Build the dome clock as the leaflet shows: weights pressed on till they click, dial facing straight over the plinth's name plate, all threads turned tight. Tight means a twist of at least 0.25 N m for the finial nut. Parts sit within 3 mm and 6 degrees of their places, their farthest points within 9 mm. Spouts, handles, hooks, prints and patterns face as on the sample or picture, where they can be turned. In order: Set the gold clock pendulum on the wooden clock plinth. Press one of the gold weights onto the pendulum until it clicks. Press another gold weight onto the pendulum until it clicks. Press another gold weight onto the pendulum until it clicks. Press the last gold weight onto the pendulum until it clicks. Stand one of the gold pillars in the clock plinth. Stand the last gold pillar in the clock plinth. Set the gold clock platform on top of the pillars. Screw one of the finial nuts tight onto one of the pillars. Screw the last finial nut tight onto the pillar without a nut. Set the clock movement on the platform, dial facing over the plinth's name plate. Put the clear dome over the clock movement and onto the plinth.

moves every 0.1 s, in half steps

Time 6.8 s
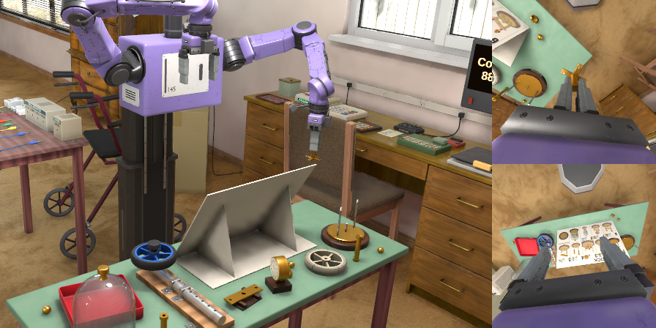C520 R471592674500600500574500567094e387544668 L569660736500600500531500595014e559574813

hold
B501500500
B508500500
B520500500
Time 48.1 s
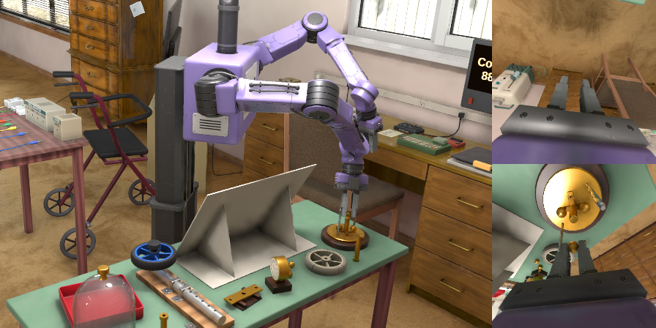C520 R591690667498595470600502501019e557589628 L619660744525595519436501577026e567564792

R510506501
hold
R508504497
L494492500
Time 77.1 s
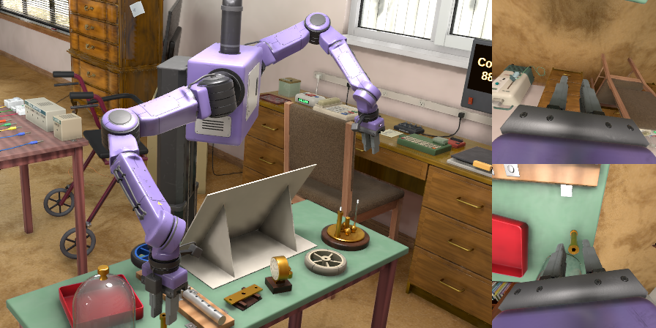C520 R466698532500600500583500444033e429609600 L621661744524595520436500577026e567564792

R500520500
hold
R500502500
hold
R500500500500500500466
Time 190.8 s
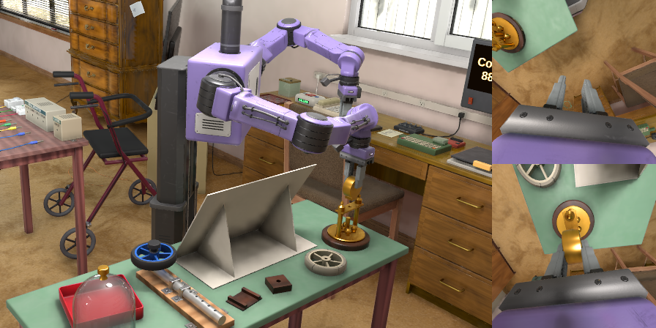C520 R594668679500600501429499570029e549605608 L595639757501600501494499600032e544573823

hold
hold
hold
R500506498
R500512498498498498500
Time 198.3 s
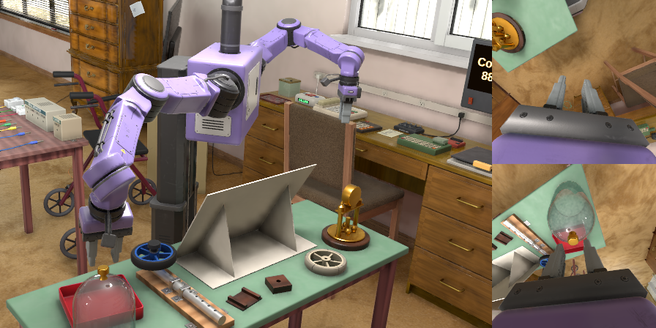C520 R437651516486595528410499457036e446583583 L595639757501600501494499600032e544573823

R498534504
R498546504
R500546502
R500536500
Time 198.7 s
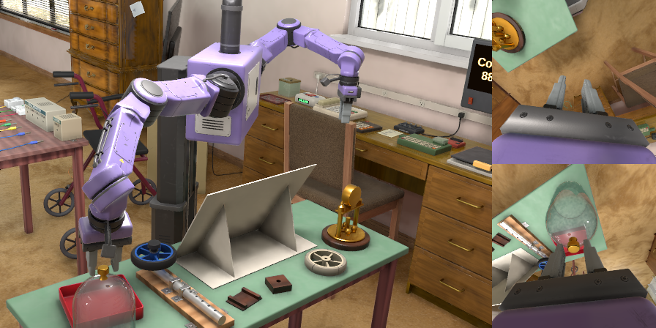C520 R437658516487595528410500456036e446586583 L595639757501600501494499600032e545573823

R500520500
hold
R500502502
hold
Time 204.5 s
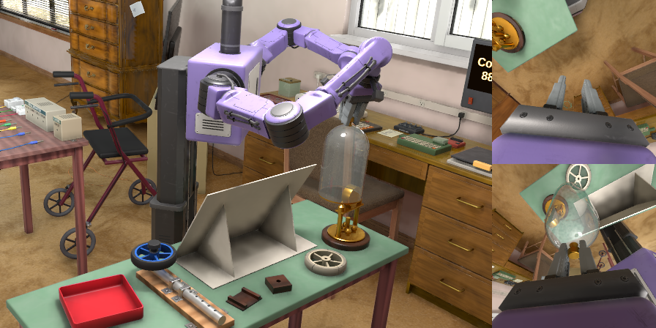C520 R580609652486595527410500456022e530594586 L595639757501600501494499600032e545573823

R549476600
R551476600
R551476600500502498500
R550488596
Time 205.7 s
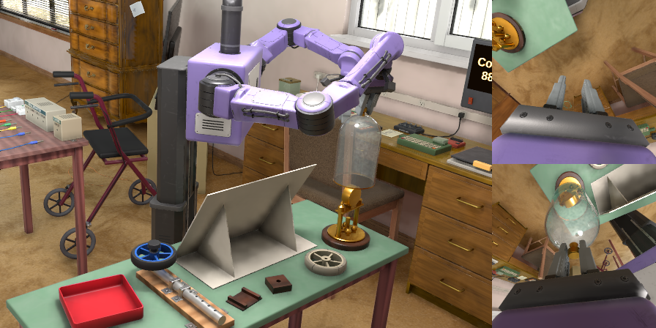C520 R594609679487595527410500457022e549593608 L595639757501600501494499600032e544573823

R498506502
R496512500500500502500
R496518500
R498520500
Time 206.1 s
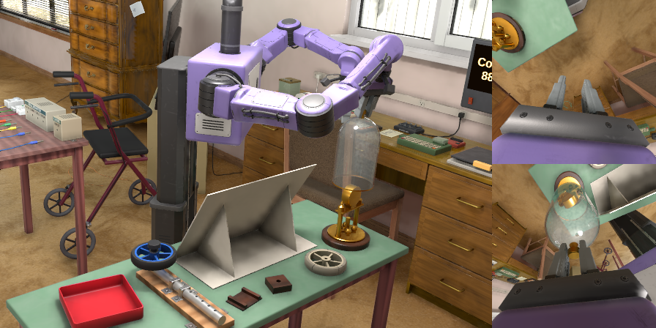C520 R594612679486595527410500457022e549594608 L595639757501600501494499600032e544573823

R498526500
R500534500
R500552500
R500568500
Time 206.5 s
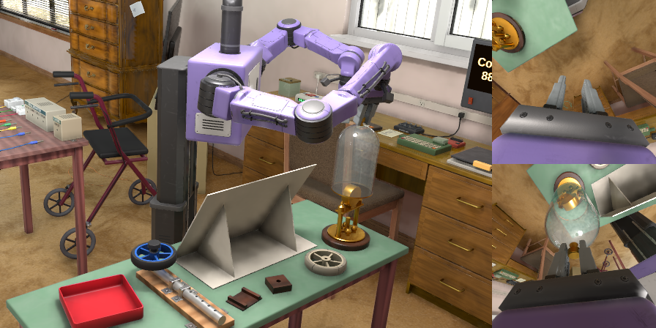C520 R594619679486595527410500457022e549597607 L595639757501600501494499600032e544573823

R498578500
R498582500
R498582500
R498584500e488556499
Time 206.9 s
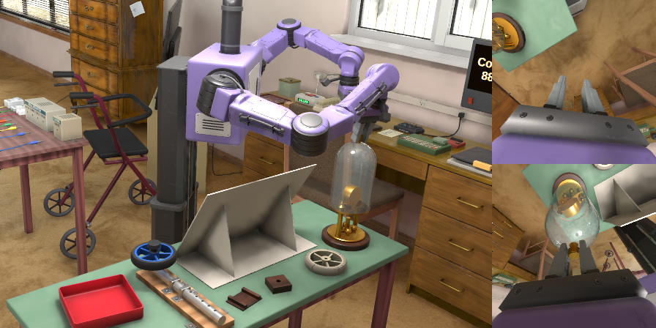C520 R594633679487595528410500457022e547606605 L595639757501600501494499600032e544573823

R498584500e486554499
R498582500
R500572500
R498562498
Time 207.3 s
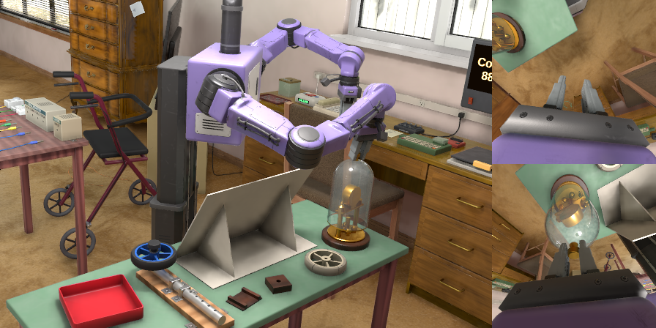C520 R594647679486595528410500457022e545614605 L595639757501600501494499600032e544573823

R498546500
R498534500
R500526500
R500522500
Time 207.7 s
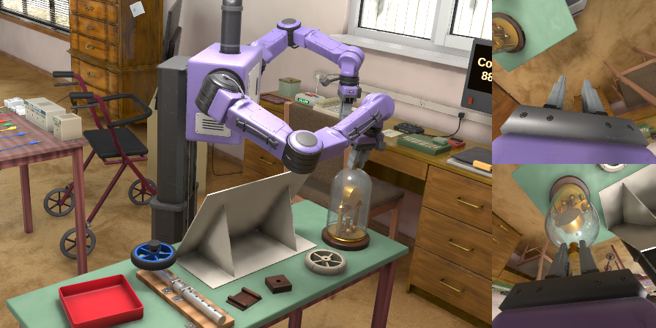C520 R594653679486595527410500457022e543618605 L595639757501600501494499600032e544573823

R500520500
R498518500
hold
hold
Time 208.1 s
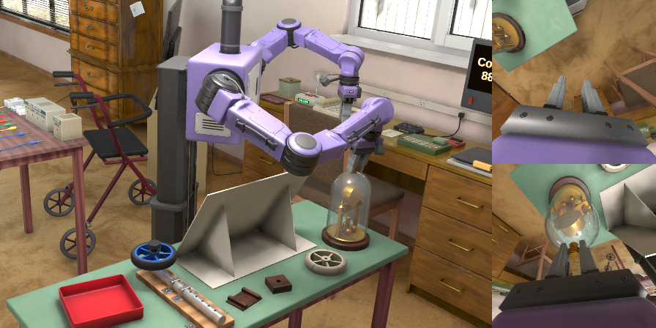C520 R594656679486595528410500457022e543619605 L595639757501600501494499600032e545573823

R500502500
hold
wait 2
R500504502500500500511
hold
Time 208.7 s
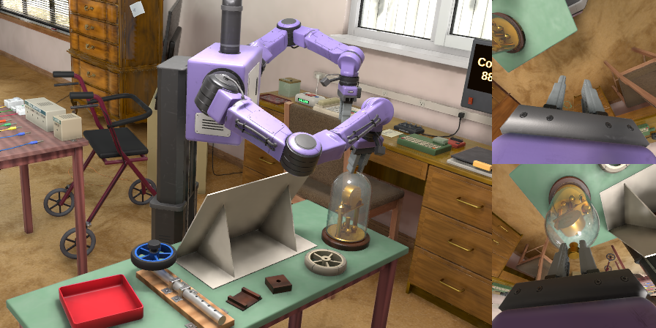C520 R594656679486595528410500457028e543619605 L595639757501600501494499600032e545573823

hold
R500500500
R500492498
R498480498
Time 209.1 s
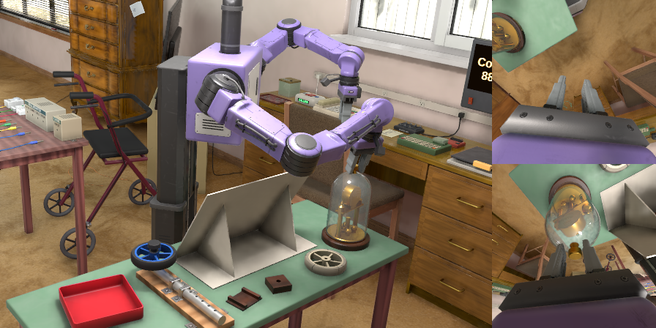C520 R594656679486595528410500457033e543619605 L595639757501600501494499600032e544573823

R496458496500500500540
R492432493500500500540
R475416480500500500534
R449418458
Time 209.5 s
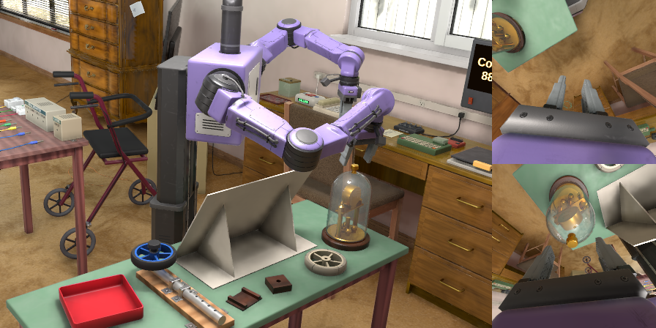C520 R592646678487595528410500457079e543615604 L595639757501600501494499600032e544573823

R428428441
R420440435
R430454441
R447468458
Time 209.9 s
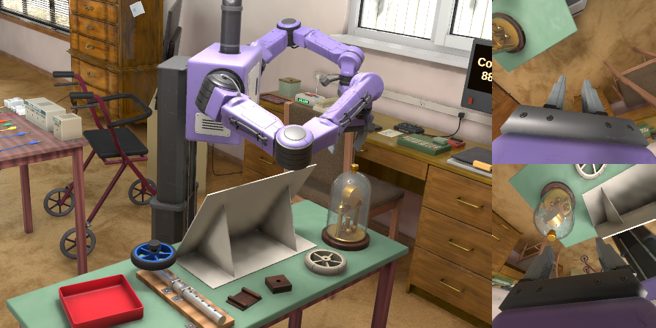C520 R580635668487595528410501457079e536611593 L595639757501600501494499600032e544573823

R466480476
hold
L500500502
hold
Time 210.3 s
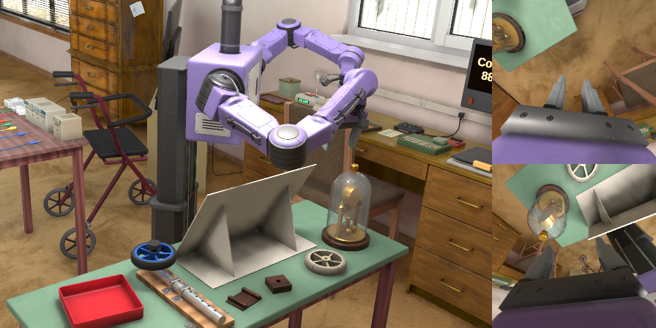C520 R576633665487595528410500457079e532610589 L595639757501600501494499600032e544573823

R500500498
L500500498
hold
hold
hold
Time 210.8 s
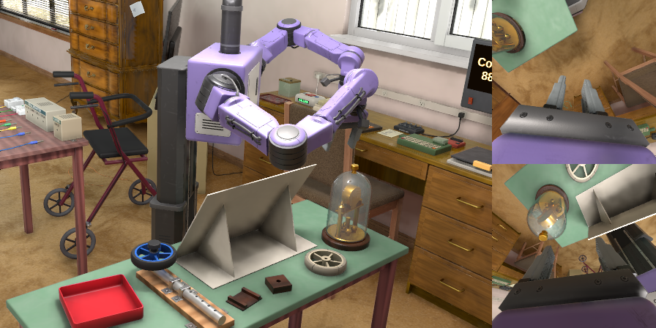C520 R576633665486595528410500457079e532610589 L595639757501600501494499600032e545573823

hold
hold
hold
hold
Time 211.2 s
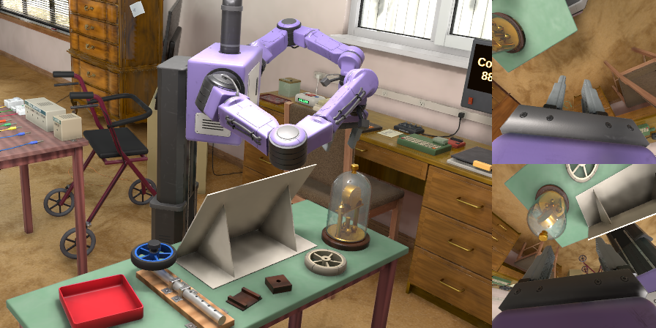C520 R576633664486595528410500457079e532610589 L595639757501600501494499600032e545573823

hold
hold
hold
hold
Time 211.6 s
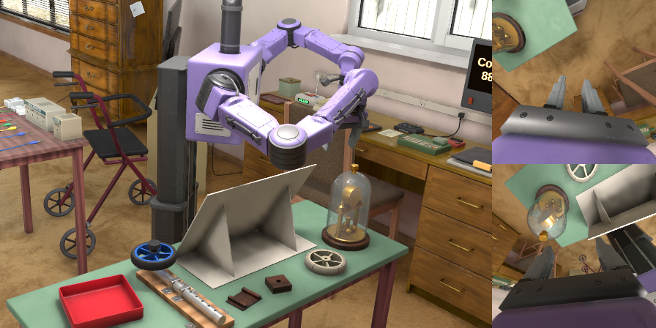C520 R576633665486595528410500457079e532610589 L595639757501600501494499600032e545573823

done
